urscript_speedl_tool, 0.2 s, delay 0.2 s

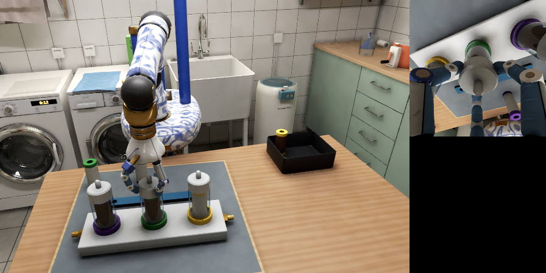R -149 482 639, 0 100 -1, -72 0 69, 50, tips 0 -32 146, 28 18 146, -30 15 146. Base. Camera 1507, -1 47 88, 100 2 0

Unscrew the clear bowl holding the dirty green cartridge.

speedl(in_tool([-0.003, 0.000, -0.001, -0.01, -0.01, -2.11]), a=5)
rq_move(191)
set_thumb([0.000, 0.000, 0.000])
set_index([-0.006, -0.001, -0.004])
set_middle([0.000, 0.000, 0.000])
set_base([0.000, 0.000, 0.00])
